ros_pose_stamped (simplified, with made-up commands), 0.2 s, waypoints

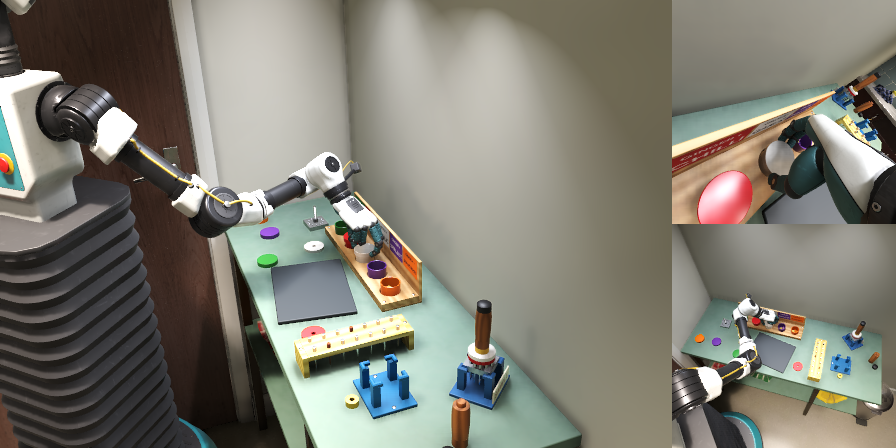R 385 -626 54, 0 0 -100, -26 -97 0, 47, tips 15 16 124, 25 78 125, 6 78 125, -10 43 56, -22 42 51. Base. Camera -948 -1223 873, 79 40 -46, 42 -90 -6
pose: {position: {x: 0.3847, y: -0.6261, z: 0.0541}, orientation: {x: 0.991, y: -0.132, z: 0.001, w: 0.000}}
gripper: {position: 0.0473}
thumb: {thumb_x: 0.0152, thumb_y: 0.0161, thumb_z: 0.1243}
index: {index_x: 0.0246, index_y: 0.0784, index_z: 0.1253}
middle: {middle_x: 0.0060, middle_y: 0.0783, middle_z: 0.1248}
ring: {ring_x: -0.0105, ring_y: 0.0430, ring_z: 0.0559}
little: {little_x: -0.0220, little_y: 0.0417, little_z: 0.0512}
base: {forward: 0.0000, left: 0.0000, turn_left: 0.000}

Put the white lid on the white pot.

pose: {position: {x: 0.3850, y: -0.6260, z: 0.0497}, orientation: {x: 0.991, y: -0.131, z: 0.002, w: 0.000}}
gripper: {position: 0.0324}
thumb: {thumb_x: 0.0180, thumb_y: 0.0485, thumb_z: 0.1152}
index: {index_x: 0.0219, index_y: 0.0598, index_z: 0.1214}
middle: {middle_x: 0.0060, middle_y: 0.0616, middle_z: 0.1200}
ring: {ring_x: -0.0107, ring_y: 0.0433, ring_z: 0.0556}
little: {little_x: -0.0213, little_y: 0.0408, little_z: 0.0520}
base: {forward: -0.0001, left: 0.0001, turn_left: 0.000}
